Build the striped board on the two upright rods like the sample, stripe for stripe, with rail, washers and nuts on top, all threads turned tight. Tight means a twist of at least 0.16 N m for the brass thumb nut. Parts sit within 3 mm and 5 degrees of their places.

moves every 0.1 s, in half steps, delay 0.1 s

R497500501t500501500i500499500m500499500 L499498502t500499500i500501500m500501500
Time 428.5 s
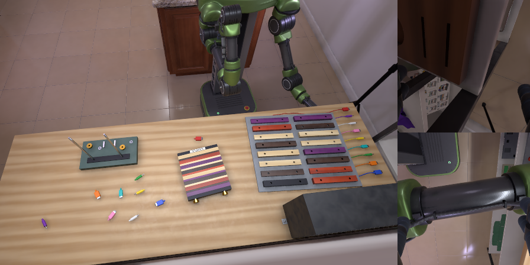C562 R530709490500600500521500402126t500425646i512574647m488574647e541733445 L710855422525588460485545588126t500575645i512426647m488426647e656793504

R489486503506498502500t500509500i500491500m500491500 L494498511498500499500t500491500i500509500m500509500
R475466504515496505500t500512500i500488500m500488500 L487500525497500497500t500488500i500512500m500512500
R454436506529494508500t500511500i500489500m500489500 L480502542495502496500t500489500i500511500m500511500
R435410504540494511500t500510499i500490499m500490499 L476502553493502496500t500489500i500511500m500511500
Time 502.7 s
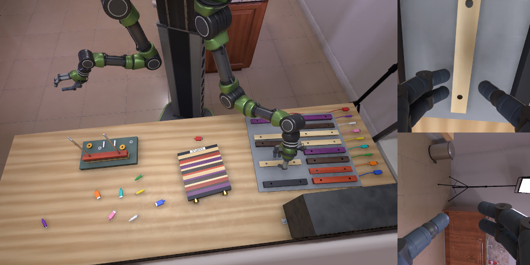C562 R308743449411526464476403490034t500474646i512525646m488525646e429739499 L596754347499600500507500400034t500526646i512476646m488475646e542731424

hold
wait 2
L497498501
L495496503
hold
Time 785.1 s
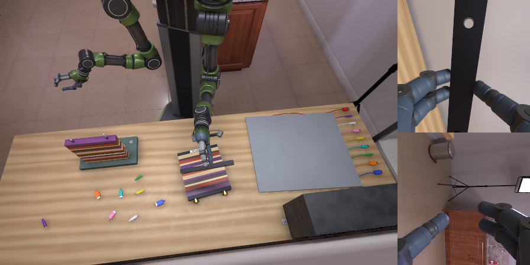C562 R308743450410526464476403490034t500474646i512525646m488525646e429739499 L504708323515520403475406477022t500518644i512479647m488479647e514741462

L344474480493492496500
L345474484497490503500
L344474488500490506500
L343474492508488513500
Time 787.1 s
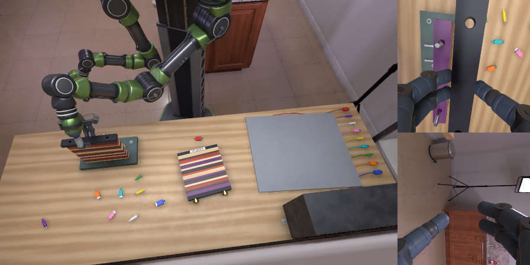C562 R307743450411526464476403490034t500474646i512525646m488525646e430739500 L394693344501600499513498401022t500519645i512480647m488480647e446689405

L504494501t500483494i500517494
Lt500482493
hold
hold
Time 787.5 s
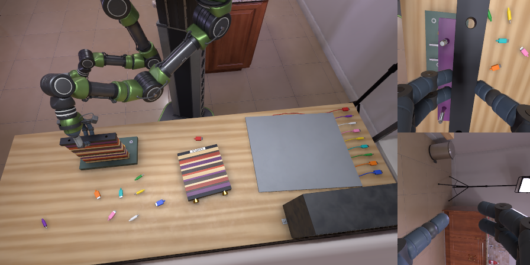C562 R308743450411526464476403490034t500474646i512525646m488525646e430739500 L394692344500600501512501401022t500520645i512481646m488481646e446688404

hold
L506494502i500516494
L508494501
hold
hold
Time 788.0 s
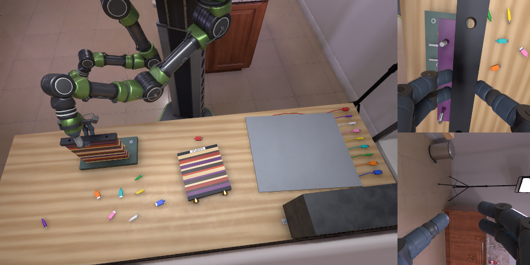C562 R307743450411526464476403490034t500474646i512525646m488525646e430739500 L394692344500600501512501401022t500520645i512481646m488481646e446688404

hold
L484502522496500501500
L466508539493500502500
L456514551491500501500
L459516545
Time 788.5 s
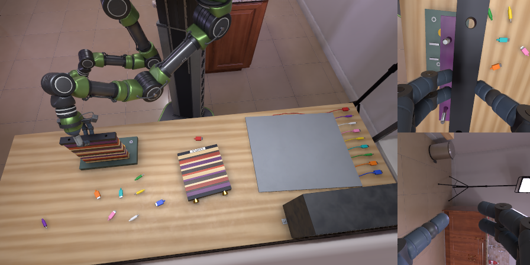C562 R308743450411526464476403490034t500474646i512525646m488525646e430739499 L392694346500600499512499401022t500520645i512481646m488481646e445689406

L475522530496500501500
L491524514
L501526503
L504526501
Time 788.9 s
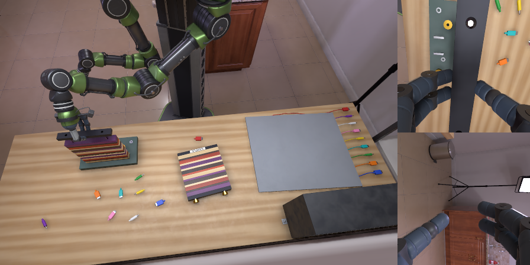C562 R307743450411526464476403490034t500474646i512525646m488525646e430739500 L386698352500600496512496401022t500520645i512481646m488481646e444692411

L503526503
L503524503
L503516503
hold
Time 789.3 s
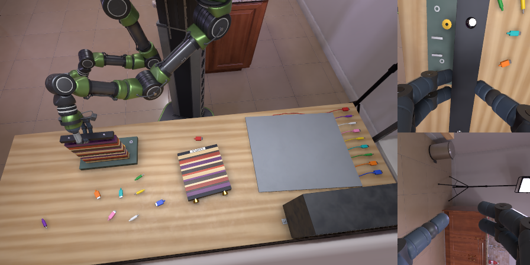C562 R308743450411526464476403490034t500474646i512525646m488525646e430739500 L386703352500600496512496401022t500520645i512481646m488481646e445695412

hold
hold
hold
L504502501504500499500
L504510501508498501500
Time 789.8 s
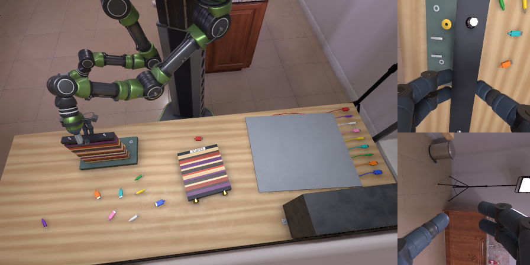C562 R307743450411526464476403490034t500474646i512525646m488525646e430739500 L386705352500600496512496401022t500520645i512481646m488481646e446696412

hold
L504502501
hold
hold
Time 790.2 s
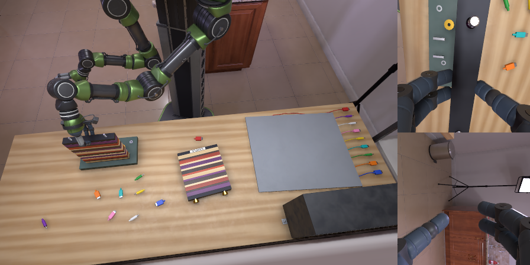C562 R307743450411526464476403490034t500474646i512525646m488525646e430739500 L386707352500600499513500401022t500520645i512481646m488481646e446696411

L504498501t500491497i500508497m500508497
Lt500499500i500501500m500501500
Lt500502500i500498500m500499500
Lt500503500i500497500m500497500
Lt500503500i500496500m500496500
Lt500505500i500495500m500495500
hold
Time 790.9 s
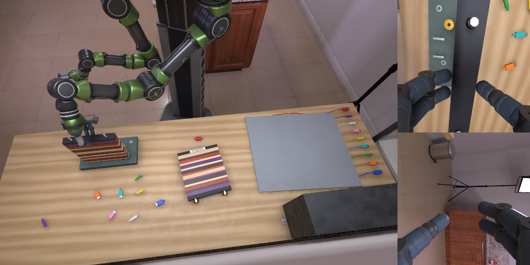C562 R308743450411526464476403490034t500474646i512525646m488525646e429739500 L386707352499600499513499401032t500525645i512476647m488476647e446696411

Li500497500m500497500
hold
Lt500501500
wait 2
R504496501 L501496503
R504488501e498490499 L501488503e500488500
R504476501e498478499 L502478501e500478500
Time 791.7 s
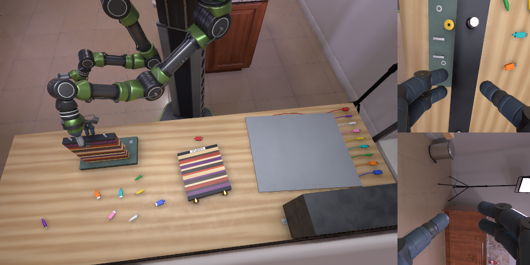C562 R308743450411526464476403490034t500474646i512525646m488525646e429738500 L386707352499600499513499401038t500528645i512473647m488473647e446695411

R502464501e498464499 L504464501e501464498
R502452501e498456499 L504454501e501454498
R502442501e496450499 L504442501e499446497
R503434503e494448498 L504434501e497440497
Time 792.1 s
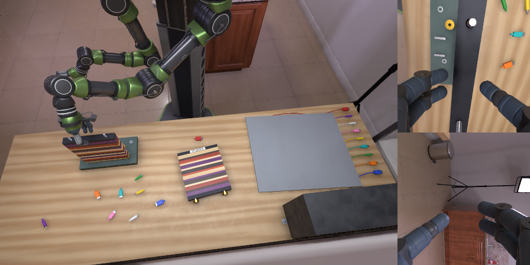C562 R308738450411526464476403490034t500474646i512525646m488525646e429734500 L386702352499600499513499401038t500528645i512473647m488473647e446690411

R503436503e494448498 L504434501e497440497
R501440503e496448499 L504440501e499444497
R502444501e496448499 L503446503e500446500
R502444501e498448499 L503446503e500446500
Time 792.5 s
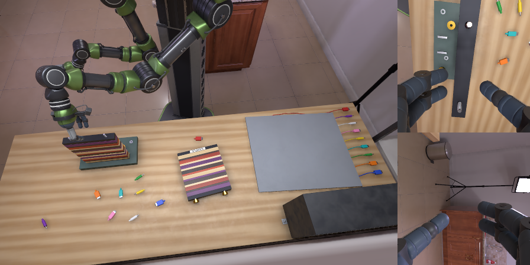C562 R308727450411526464476403490034t500474646i512525646m488525646e429725499 L386691352499600499513499401038t500528645i512473647m488473647e446680411

R504448501e500448500 L503448503e500446500
R504446501e498448499 L504446501e501446498
R504450501e500448500 L504448501e501448498
R502446501e498448499 L502448501e501446498
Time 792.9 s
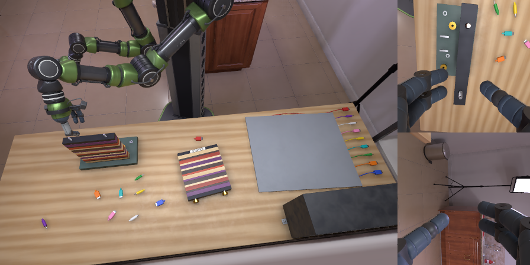C562 R308718450411526464476403490034t500474646i512525646m488525646e429716499 L386682352499600499513499401038t500528645i512473647m488473647e446671411

R502446501e498448499 L502446501e501446498
R502444501e498448499 L504446501e501446498
R503446503e498448499 L504446501e501446498
R503446503e498448499 L504448501e500448500
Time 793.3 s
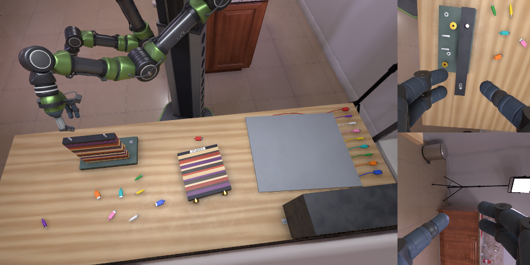C562 R308709450411526464476403490034t500474646i512525646m488525646e429706499 L386673352499600499513499401038t500528645i512473647m488473647e446662411

R503446503e498448499 L503446503e500446500
R502446501e498448499 L503446503e500446500
R502446501e498448499 L503446503e500446500
R502448501e498448499 L504448501e501446498
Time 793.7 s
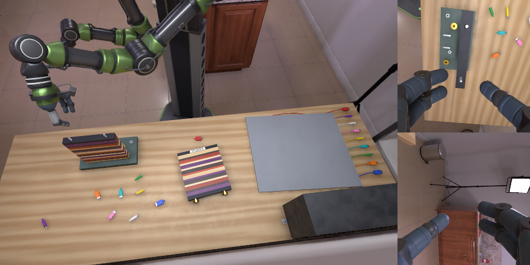C562 R308700450411526464476403490034t500474646i512525646m488525646e429697499 L386664352499600499513499401038t500528645i512473647m488473647e446653411

R504450501e500448500 L504450501e501448498
R504456501e502448501 L504456501e502450501
R504466501e502456501 L504466501e502460501
R504478501e502472501 L504478501
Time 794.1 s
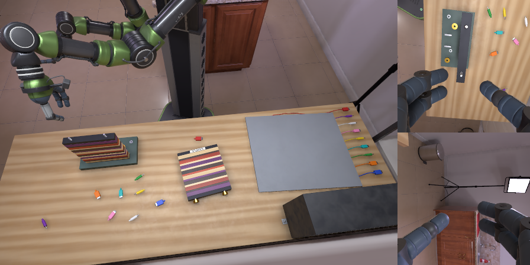C562 R307692450411526464476403490034t500474646i512525646m488525646e429688499 L386656352499600499513499401038t500528645i512473647m488473647e446645411

hold
hold
hold
B500499501
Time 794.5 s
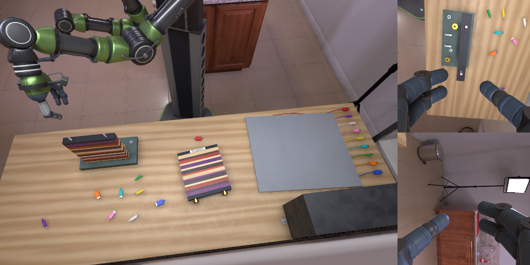C562 R308689450411526464476403490034t500474646i512525646m488525646e430685500 L386653352499600499513499401038t500528645i512473647m488473647e446642411

B499494506
B497485514
B495474523
B494464532
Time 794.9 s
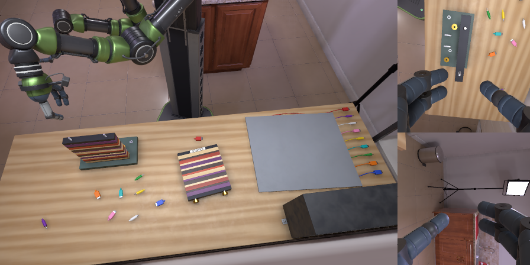C562 R306689447412526461477403489034t500474646i512525646m488525646e427685500 L388653351499600500516500401038t500528645i512473647m488473647e445642412

B493456539
B492450544
B491446548
B491444550
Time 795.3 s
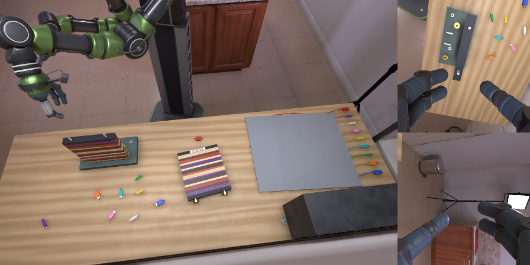C562 R292689436418526449478403486034t500474646i512525646m488525646e404685505 L386653352500600499530499404038t500528645i512473647m488473647e435642421

B492445550
B492447548
B493452544
B493458538
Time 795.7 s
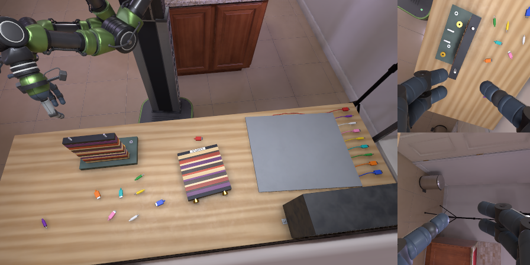C562 R282689422425526439480403483034t500474646i512525646m488525646e387685505 L386653352500600499542499409038t500528645i512473647m488473647e427642425

B494466531
B495474523
B497485514
hold
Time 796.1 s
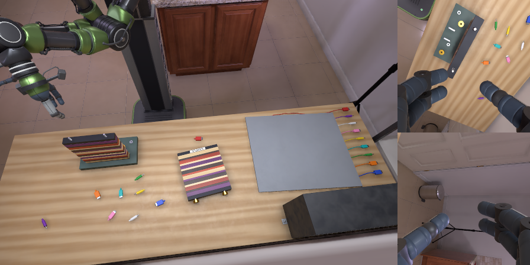C562 R276689413431526433481403482034t500474646i512525646m488525646e372685505 L386653351500600499549499413038t500528645i512473647m488473647e420642429

hold
L508498503
R501498503
hold
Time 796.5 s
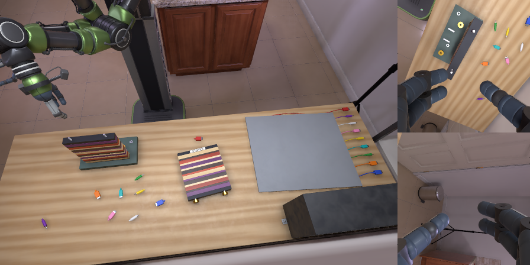C562 R278689412431526432482403482034t500474646i512525646m488525646e371685505 L388653351499600499550500413038t500528645i512473647m488473647e420642429

hold
hold
hold
hold
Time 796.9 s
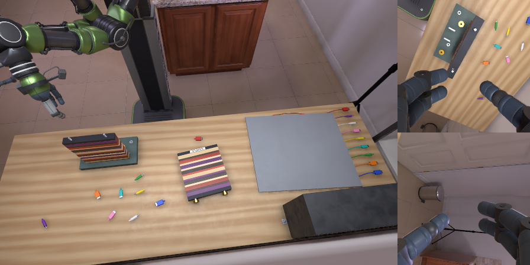C562 R276689413431526432481403482034t500474646i512525646m488525646e371685504 L386653352500600499550499413038t500528645i512473647m488473647e419642429

hold
hold
hold
hold
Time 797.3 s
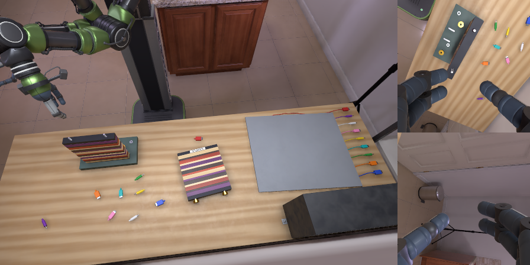C562 R277689413431526432482403482034t500474646i512525646m488525646e371685505 L387653351500600499550500413038t500528645i512473647m488473647e419642429

Rt500496501i500504501m500504501
Rt500483504i500518504m500518504
Rt500466503i500532503m500532503
Rt500458499i500537500m500537500
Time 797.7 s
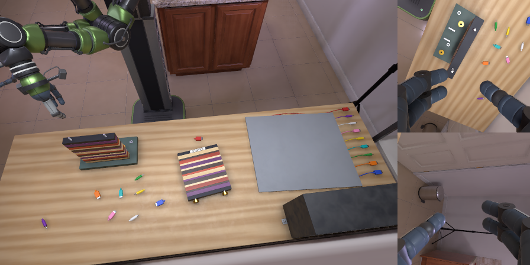C562 R276689413431526432482403482066t500458650i512541650m488541650e371685505 L387653351500600499550499413038t500528645i512473647m488473647e419642429

Ri500533496m500533496
Rt500482496i500521496m500521496
hold
hold
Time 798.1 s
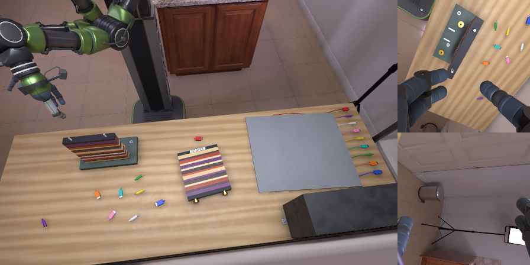C562 R277689413431526432482403482126t500427646i512572647m488572647e371685505 L387653351500600499550499413038t500528645i512473647m488473647e419642429

L507518498485502493500t500498500i500502500m500502500
L513542492468506487500
L520568484446510478500t500490497i500508498m500508498
L525578477430516470500t500497499i500503499m500503499
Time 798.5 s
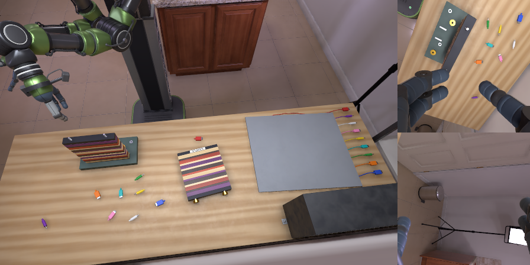C562 R276689412431526432482403482126t500426646i512574647m488574647e371685505 L388659349506599484547483413032t500525645i512476646m488476646e420650435

L535574478418522466500t500491497i500507498m500507498
L544562481412528466500t500503502i500498501m500498501
L558548492411536468500m500498501
L570538500415544471500t500505502
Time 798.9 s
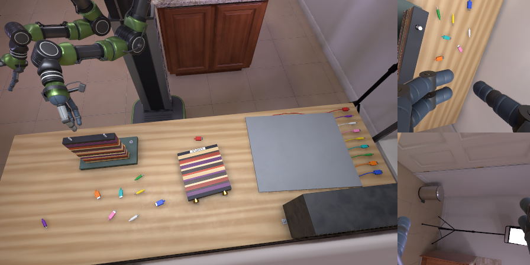C562 R276689413431526432481403482126t500426646i512574647m488574647e371685505 L394669344517580443530441425025t500521644i512479646m488479646e427666449

L582532513424554476500
L592530522432564482500
L599534531453574489500
L604538535477580494500
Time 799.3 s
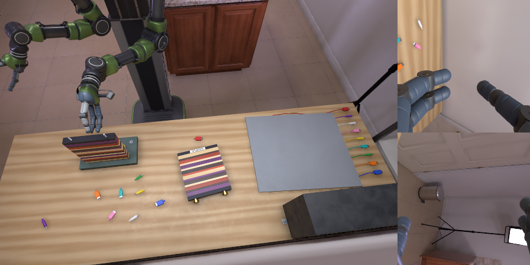C562 R277689413431526432482403482126t500426646i512574647m488574647e371685505 L408674345502545411500411455031t500525646i512477647m488477646e448683472

L596532534494574498500
L573524527507556498500
L548518520516540495500
L534518513522530491500
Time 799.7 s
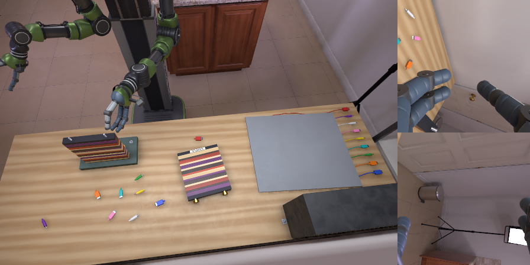C562 R277689413431526432482403482126t500426646i512574647m488574647e370685504 L422679350467542415482409462031t500525645i512477647m488477646e462687486

L530518510524524491500
L533514509522524491500
L536514512527526488500
L549518518542534474500
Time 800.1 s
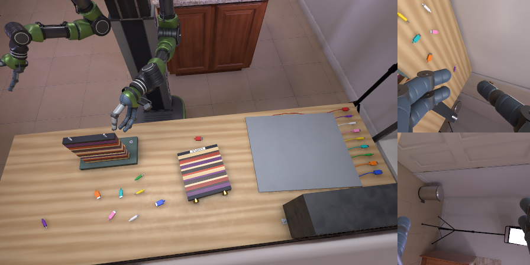C562 R276689413431526432482403482126t500426646i512574647m488574647e370685504 L427683351458555428470416454031t500525646i512477647m488477646e463687484

L563522525558538460500
L577518534568534447500
L581510542572528437500
L576492549570520435500
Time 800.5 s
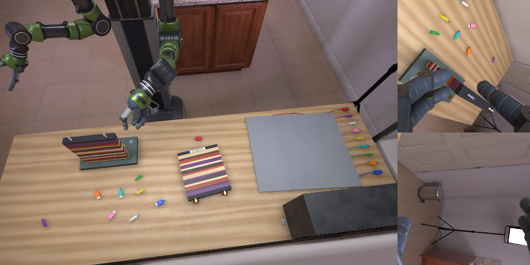C562 R277689413431526432482403482126t500426646i512574647m488574647e370685504 L438687356462583459443444440031t500525645i512476647m488477646e465684472

L566478549563512437500
L546470545549508447500
L528472537535504459500
L511482523521504475500
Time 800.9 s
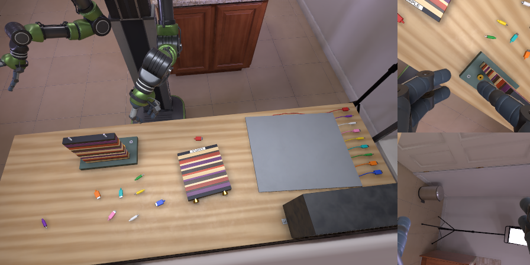C562 R277689413431526432482403482126t500426646i512574647m488574647e371685504 L449684365493600494427490433031t500525645i512476647m488477646e465677454

hold
hold
L501500504500500500500
hold
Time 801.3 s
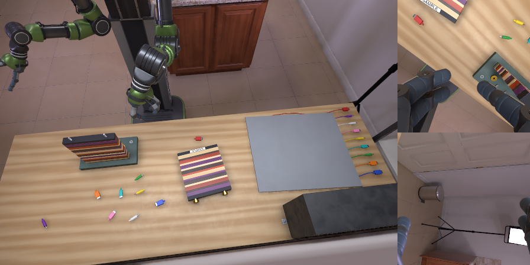C562 R277689413431526432482403482126t500426646i512574647m488574647e371685504 L450683367500600500425500433031t500525645i512476647m488477646e464675450

hold
L499498502
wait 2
L497498501
hold
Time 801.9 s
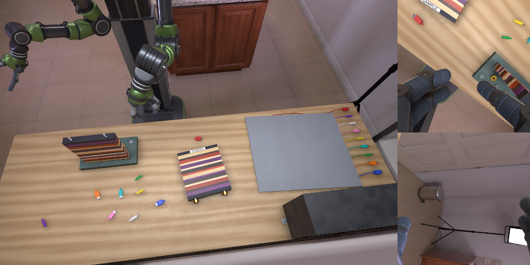C562 R277689413431526432482403482126t500426646i512574647m488574647e371685504 L450683367500600500426500433031t500525645i512476647m488477646e464675450

hold
hold
R503504492504492499500t500505500i500494500m500494500
R503512480511484497500t500511500i500488500m500488500
R506520464518474496500t500511500i500488500m500488500
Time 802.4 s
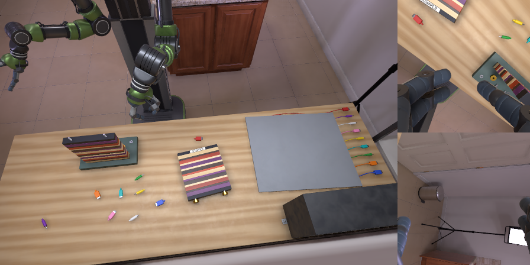C562 R277689412432526432482404481126t500427646i512572647m488572647e370685504 L450683367500600500426500433031t500525645i512476647m488477646e464675450

R510526453525466496500t500510499i500489499m500489499
R520528446529456495500t500510500i500489500m500489500
R532528443533450496500t500510500i500488500m500488500
R546526446534446499500t500511500i500488500m500488500
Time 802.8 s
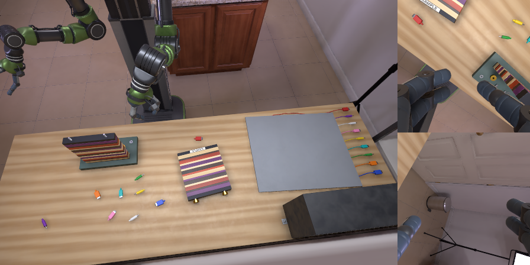C562 R279694404446537425485408465099t500440646i512557647m488557647e363687498 L450683366500600500426500433031t500525645i512476647m488477646e464675450

R558522448534444499500t500510499i500488496m500488496
R571522452534442501500t500511496i500488491m500488491
R580520455532444504500t500511491i500487485m500487485
R589522460532446506500t500514485i500488488m500488488
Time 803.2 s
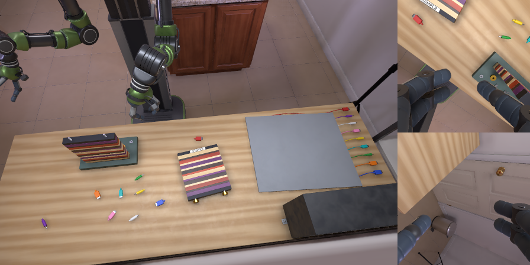C562 R290699394475556421502418442066t500455644i512539641m488539641e354688489 L450683366500600500426500433031t500525645i512476647m488477646e464675450

R596520467528448510500t500512487i500489492m500489492
R599522474528450511500t500511492i500490497m500490497
R602522479525454515500t500510497i500494499m500494499
R601524483524456516500t500506499i500495500m500495500
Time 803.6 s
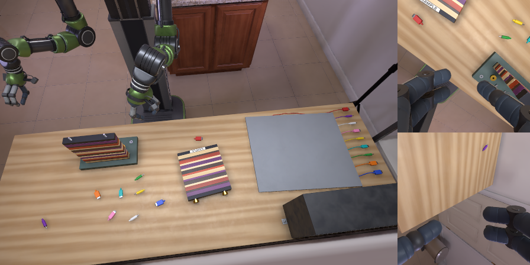C562 R307704388495568427526430433038t500470630i512525631m488525631e353688486 L450683366500600500426500433031t500525645i512476647m488477646e464675450

R602528486521458518500t500505500i500496500m500496500
R601530487519460519500t500502499i500498500m500498500
R601532487518460521500t500506497i500495498m500495498
R601534489516460522500t500502499i500499499m500499499
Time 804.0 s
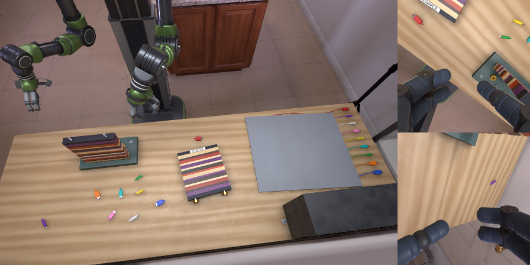C562 R323708385503576435547442434029t500476629i512522631m488522631e353688486 L450683366500600500426500433031t500525645i512476647m488477646e464675450

R601536489515460524500t500505499i500496499m500496499
R601540489513462523500t500499502i500501501m500501501
R599540487511462523500
R597542488511462523500i500502501m500502501
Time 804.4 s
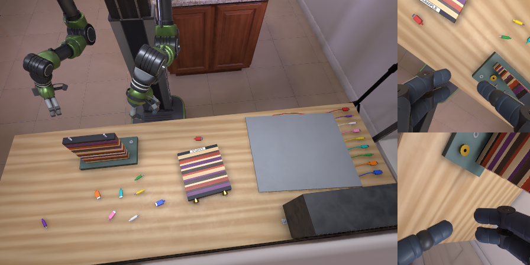C562 R340715383506583444569456443022t500480628i512519630m488519630e354688487 L450683366500600500426500433031t500525645i512476647m488477646e464675450

R597544488512462521500
R595546487512462521500
R595550487513462519500
R594550489513462519500
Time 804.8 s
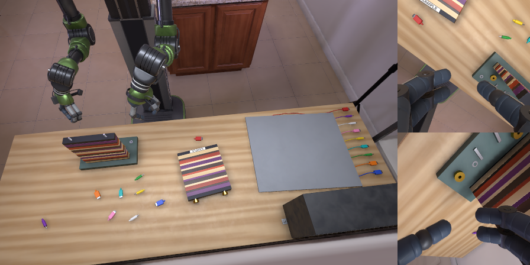C562 R357723381506587452586471458025t500478630i512520630m488520630e355687484 L450683366500600500426500433031t500525645i512476647m488477646e464675450

R594550489513464517500
R594552491514464515500
R594552491516466516500
R592552491518466516500
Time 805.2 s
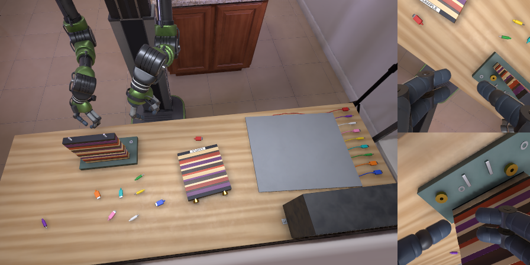C562 R373732379506592461596484476026t500478630i512521630m488521630e358687478 L450683366500600500426500433031t500525645i512476647m488477646e464675450

R593552493520466515500
R592552495521468513500
R594552498523468514500
R594552498527468515500
